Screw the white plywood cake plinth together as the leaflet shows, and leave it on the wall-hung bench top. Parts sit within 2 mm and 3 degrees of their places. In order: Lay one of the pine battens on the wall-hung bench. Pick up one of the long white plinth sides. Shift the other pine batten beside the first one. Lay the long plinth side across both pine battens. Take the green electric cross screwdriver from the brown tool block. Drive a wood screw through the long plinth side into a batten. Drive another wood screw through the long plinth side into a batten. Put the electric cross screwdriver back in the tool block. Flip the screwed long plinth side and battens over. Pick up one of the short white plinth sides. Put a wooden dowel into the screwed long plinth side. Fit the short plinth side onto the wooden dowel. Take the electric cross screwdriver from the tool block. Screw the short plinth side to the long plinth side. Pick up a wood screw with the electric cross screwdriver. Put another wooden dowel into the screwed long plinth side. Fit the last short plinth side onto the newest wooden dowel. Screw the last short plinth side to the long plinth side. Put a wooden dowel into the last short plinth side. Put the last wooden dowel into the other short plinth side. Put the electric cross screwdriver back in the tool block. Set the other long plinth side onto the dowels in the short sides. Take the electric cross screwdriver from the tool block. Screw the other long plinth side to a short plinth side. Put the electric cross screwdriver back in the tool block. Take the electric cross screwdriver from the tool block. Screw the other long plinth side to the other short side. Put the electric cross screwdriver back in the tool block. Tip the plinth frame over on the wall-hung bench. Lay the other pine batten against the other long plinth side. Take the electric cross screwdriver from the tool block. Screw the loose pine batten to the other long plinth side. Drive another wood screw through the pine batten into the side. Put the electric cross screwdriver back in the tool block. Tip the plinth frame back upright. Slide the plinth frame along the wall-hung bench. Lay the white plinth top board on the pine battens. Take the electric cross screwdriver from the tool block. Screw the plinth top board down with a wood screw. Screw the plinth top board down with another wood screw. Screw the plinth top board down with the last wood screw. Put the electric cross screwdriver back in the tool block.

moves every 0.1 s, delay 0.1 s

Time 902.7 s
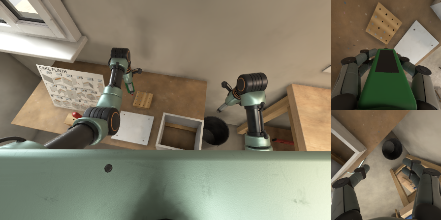C565 R576656330504599514578488561074t500454645i512545646m488545647e580625247 L450672368497600495533497406035t500527645i512475646m488475646e446610291

L512497503504501498500
L506498500
hold
L499498499
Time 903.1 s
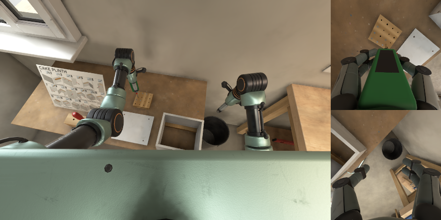C565 R576656330504599514578488561074t500454645i512545646m488545647e580625247 L454672370499600500532500405035t500527645i512475646m488475646e449610290

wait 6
L499498499
hold
hold
hold
L500501499
L501505499
L503510500
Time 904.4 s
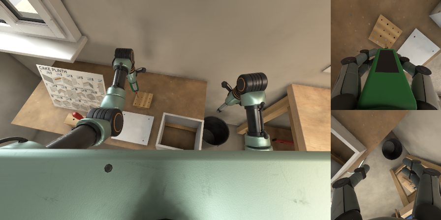C565 R576656330504599514578488561074t500454645i512545646m488545647e580625247 L454672370499600500532500405035t500527645i512475646m488475646e449610290

L503513501500500499500
L503512500
L502510500
L501506499
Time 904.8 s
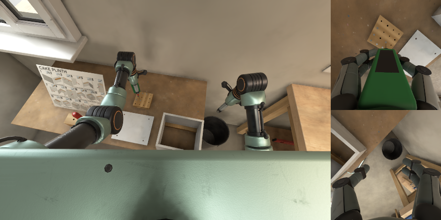C565 R576656330504599514578488561074t500454645i512545646m488545647e580625247 L455678371500600499532499405035t500527645i512475646m488475646e449609292

L500503499
hold
hold
hold
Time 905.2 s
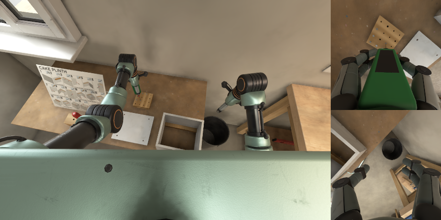C565 R576655330504599514578488561074t500454645i512545646m488545647e580625247 L456681371500600500532500405035t500527645i512475646m488475646e449608293

L499499498
L499500498
L500500499
L500499499
L500500499501495500500
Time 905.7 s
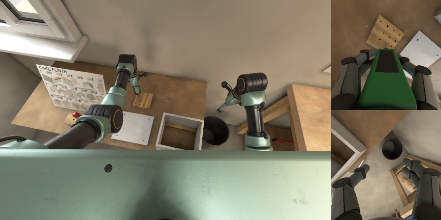C565 R576656330504599514578488561074t500454645i512545646m488545647e580625247 L456681371500600500532499405035t500527645i512475646m488475646e449608293

L499500499500488500500
L499500499500483500500
L499500499500481500500
L499500498500480500500
